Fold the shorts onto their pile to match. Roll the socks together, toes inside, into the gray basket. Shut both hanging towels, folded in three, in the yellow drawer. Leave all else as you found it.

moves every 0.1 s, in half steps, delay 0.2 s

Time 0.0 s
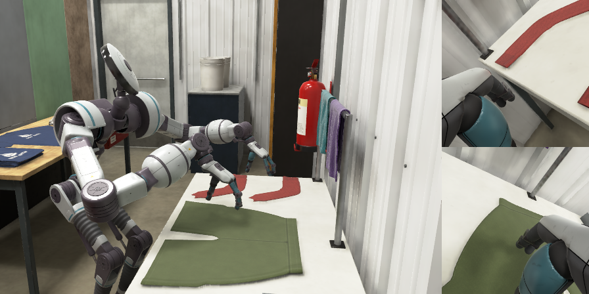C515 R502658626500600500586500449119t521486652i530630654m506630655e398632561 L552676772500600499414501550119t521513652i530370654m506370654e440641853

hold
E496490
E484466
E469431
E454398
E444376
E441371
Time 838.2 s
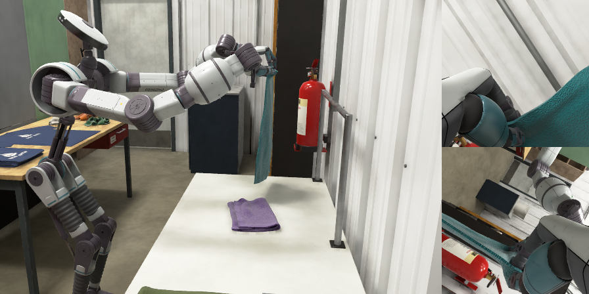C515 R552532681581517557441509581000t519550653i531563655m506562653e427568618 L558534729557582492419558511000t521455654i530438655m507438653e448559822

hold
hold
hold
hold
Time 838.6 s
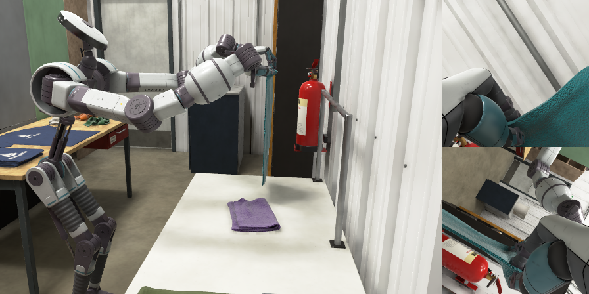C515 R552532681581517557441509581000t519550653i531563655m506562653e427568618 L558534729557582492419558511000t521455654i530438655m507438653e448559822

hold
hold
hold
hold
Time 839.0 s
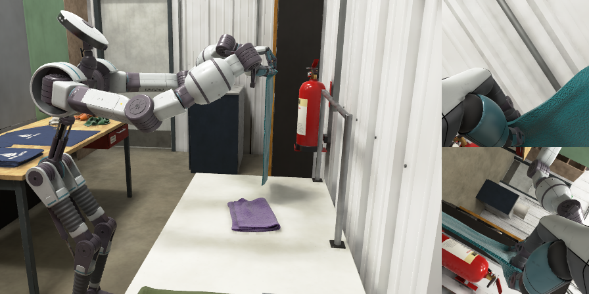C515 R552532681581517557441509581000t519550653i531563655m506562653e427568618 L558534729557582492419558511000t521455654i530438655m507438653e448559822

hold
hold
hold
hold
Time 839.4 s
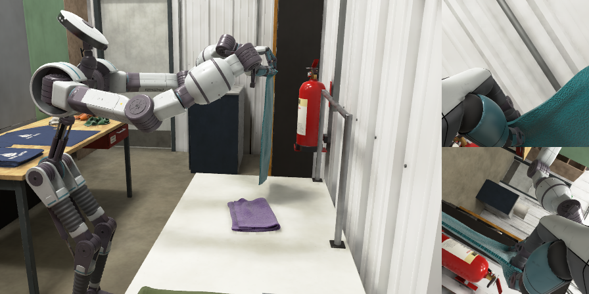C515 R552532681581517557441509581000t519550653i531563655m506562653e427568618 L558534729557582492419558511000t521455654i530438655m507438653e448559822

hold
hold
hold
hold
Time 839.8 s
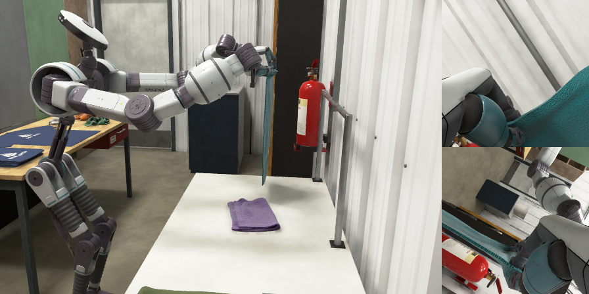C515 R552532681581517557441509581000t519550653i531563655m506562653e427568618 L558534729557582492419558511000t521455654i530438655m507438653e448559822

hold
hold
hold
hold
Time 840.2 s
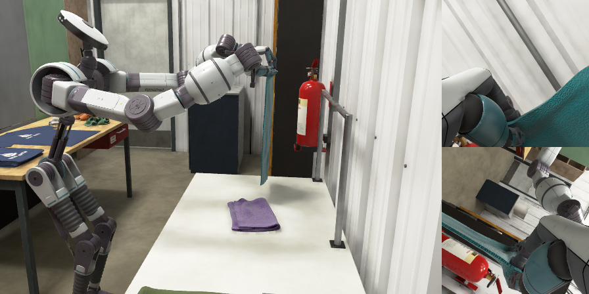C515 R552532681581517557441509581000t519550653i531563655m506562653e427568618 L558534729557582492419558511000t521455654i530438655m507438653e448559822

hold
hold
hold
hold
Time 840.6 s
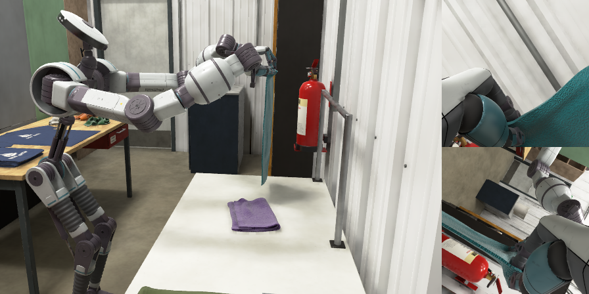C515 R552532681581517557441509581000t519550653i531563655m506562653e427568618 L558534729557582492419558511000t521455654i530438655m507438653e448559822

hold
hold
hold
hold
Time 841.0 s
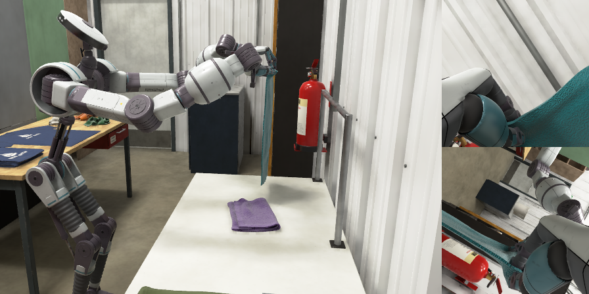C515 R552532681581517557441509581000t519550653i531563655m506562653e427568618 L558534729557582492419558511000t521455654i530438655m507438653e448559822

hold
hold
hold
hold
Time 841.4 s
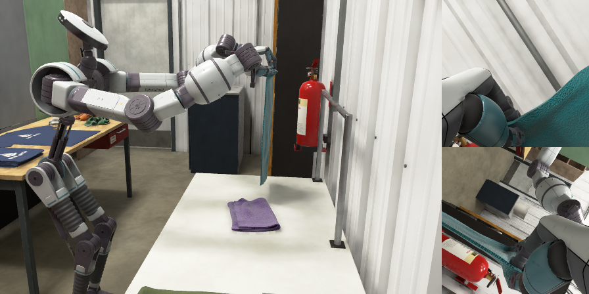C515 R552532681581517557441509581000t519550653i531563655m506562653e427568618 L558534729557582492419558511000t521455654i530438655m507438653e448559822

hold
hold
hold
hold
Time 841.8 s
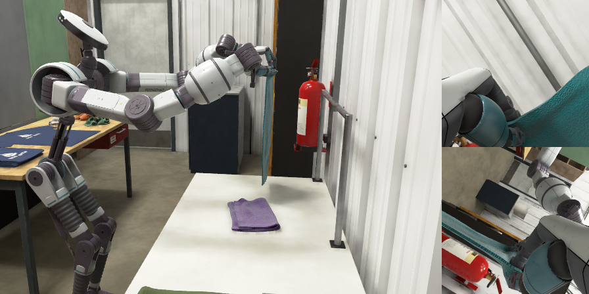C515 R552532681581517557441509581000t519550653i531563655m506562653e427568618 L558534729557582492419558511000t521455654i530438655m507438653e448559822

hold
R496514494 L496510504
R490526492496500502500 L492520506
R486534492496498502500 L488528506
R484532494496498500500 L486524508
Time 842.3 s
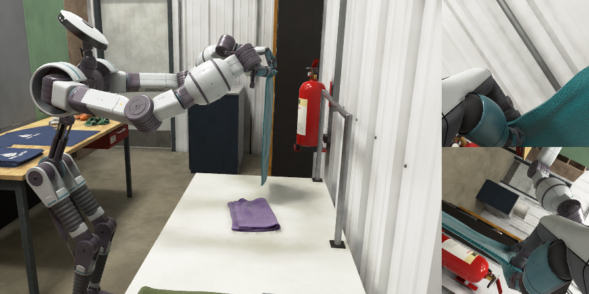C515 R551534681581517557441509581000t519550653i531563655m506562653e427568618 L558535729557582492419558511000t521455654i530438655m507438653e448559822

R484536496496498500500 L484526508
R482536496496496502500 L484528508
R480532498496496502500 L482528508
R478532496496496502500 L480526508
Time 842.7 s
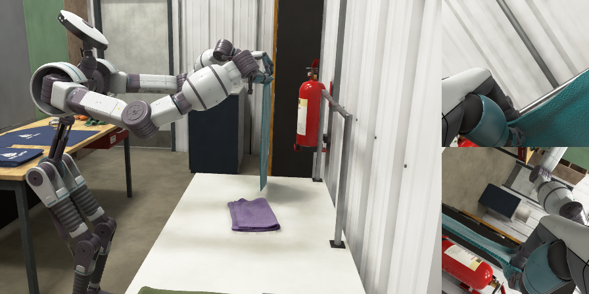C515 R548541681579518558440510579000t519550653i531563655m506562653e424573615 L554540729557582492419558511000t521455654i530438655m507438653e447563825

R474530496494496500500 L476524508e490508522
R472524496496496500500 L474518508
R470520497496496502500 L470516509
R468518497496494502500 L468518509
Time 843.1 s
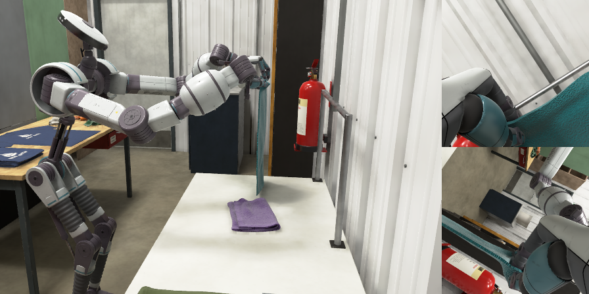C515 R544546681578520560437512577000t519550653i531563655m506562653e422577613 L550545730557581492419558510000t521455654i530438655m507438653e445567828

R464514497494494500500 L466516509502498502500
R460516499494494500500 L464514509502498504500
R456514499496494502500 L460510509
R454510499496494502500 L456510509500500504500
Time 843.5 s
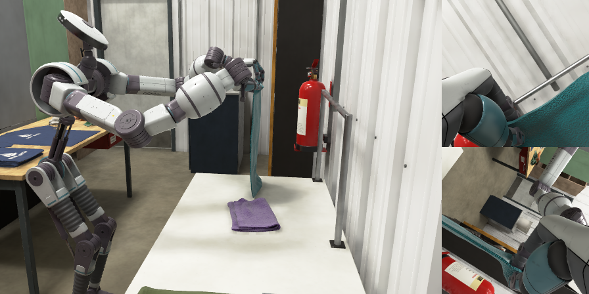C515 R537550682575522562435514574000t519550653i531563655m506562653e419581609 L543549731557582493419558510000t521455654i530438655m507438653e443569832

R452510499496494500500 L454510511e486502526
R452510501496492500500 L452510511e486500528
R450510499496492502500 L450510511502498504500
R448512501496492502500 L448512511502498506500
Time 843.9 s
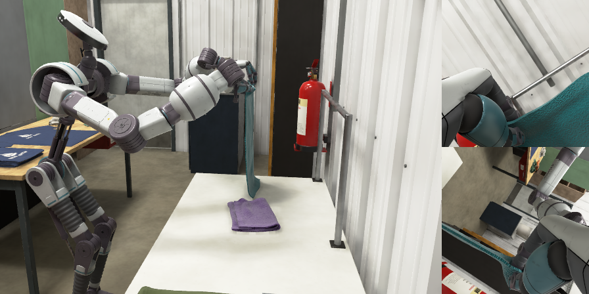C515 R528552683573523565432515571000t519550653i531563655m506562653e414584605 L534551732556583492418556511000t521455654i530438655m507438653e441570836

R446512501496494500500 L448508509
R446512499496494500500 L448510509502500504500
R446512501496492502500 L448510511502500506500
R446514501496492502500 L450512511e488498520
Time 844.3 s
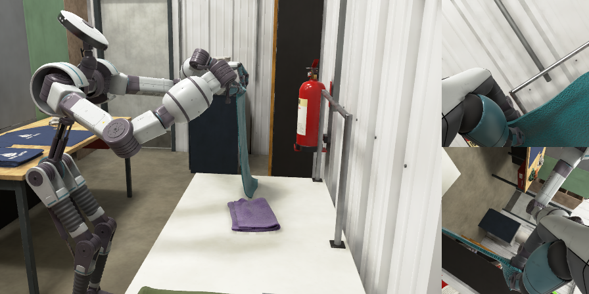C515 R518554685570524568428516568000t519550653i531563655m506562653e410587600 L524553733554584493417554511000t521455654i530438655m507438653e439571840

R448518501496492502500 L452516511500498506500e488498520
R450522501496494502500 L452520511502498506500
R452524501496494502500 L452522509502500506500
R452528501496494502500 L454526509502500508500
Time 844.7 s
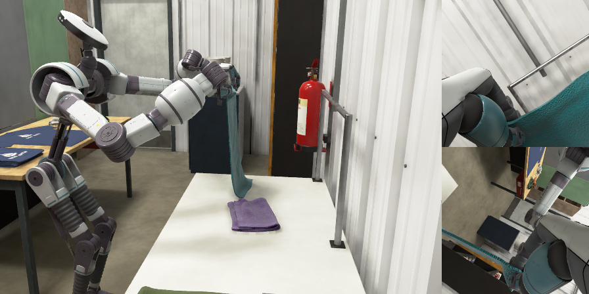C515 R507557686566526571425516564000t519550653i531563655m506562653e404590596 L513556735551586493415552511000t521455654i530438655m507438653e436571844

R454534499496494504500 L456532509500498508500
R454540501496496504500 L458536509502498508500
R456544501496496504500 L460542507502500508500
R458546499496496502500e468528487 L462544509502500510500e486510518
